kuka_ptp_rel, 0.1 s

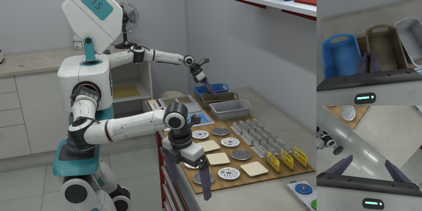R joints 150 89 -134 71 -86 99 -53, 378 -635 996, 14 10 -98, 59 -81 0, 128. L joints 90 44 -107 49 -71 43 -4, 725 408 879, 56 -13 -82, -8 -99 10, 14. Torso joints 337. Base. Camera 216 -1581 1665, 8 92 -38, 99 -11 -7

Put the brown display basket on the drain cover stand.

R: PTP_REL {A1 -0.04, A2 -0.05, A3 -0.03, A4 -0.04, A5 0.05, A6 -0.04, A7 0.00}
L: PTP_REL {A1 -0.14, A2 -0.14, A3 0.03, A4 -0.19, A5 0.06, A6 -0.06, A7 -0.08}
